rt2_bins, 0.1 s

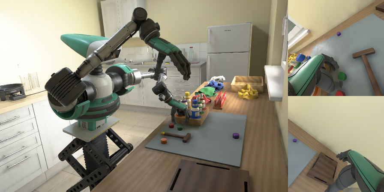R 534 -141 380, -1 0 -100, 100 0 -1, 96, tips 15 -12 123, 21 106 124, 4 106 125, -13 107 122, -28 104 102. L 446 190 53, 1 -1 -100, -94 -35 0, 36, tips 15 -21 125, 24 -72 126, 6 -72 125, -10 -40 66, -21 -39 59. Base. Camera 789 -793 509, -48 84 -27, 88 47 -8

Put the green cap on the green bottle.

0 128 128 128 128 128 128 0 128 128 128 128 128 128 128 128 128 128 128 128 128 128 128 128 128 123 128 128 128 160 128 128 128 128 128 128 128 128 128 128 128 128 128 128 128 128 128 128
